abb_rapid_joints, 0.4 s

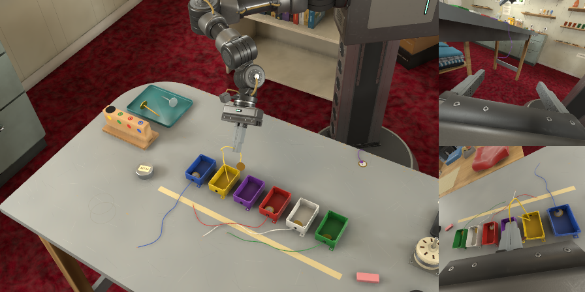R joints 90 85 -89 115 -55 -36 -35, 537 -583 992, 71 -28 -65, -52 -83 -21, 0. L joints 52 38 -98 69 -8 60 -143, 474 138 744, -14 -98 -13, -99 14 -3, 110. Torso joints 699. Camera 1514 -609 2062, -68 -2 -73, 7 99 -8
T_ROB_R: MoveAbsJ [90.5,85.2,-89.4,114.8,-54.7,-35.9,-34.8], vmax, fine, tool0;
T_ROB_R: g_MoveTo 0.0;
T_ROB_L: MoveAbsJ [51.5,38.1,-98.2,68.7,-8.5,60.1,-143.1], vmax, fine, tool0;
T_ROB_L: g_MoveTo 110.0;
Set_torso [699.2];

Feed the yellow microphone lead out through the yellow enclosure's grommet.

T_ROB_R: MoveAbsJ [88.2,94.9,-93.2,126.6,-45.8,-29.9,-11.7], vmax, fine, tool0;
T_ROB_L: MoveAbsJ [51.8,38.4,-98.1,69.5,-8.6,59.7,-142.9], vmax, fine, tool0;
Set_torso [696.1];
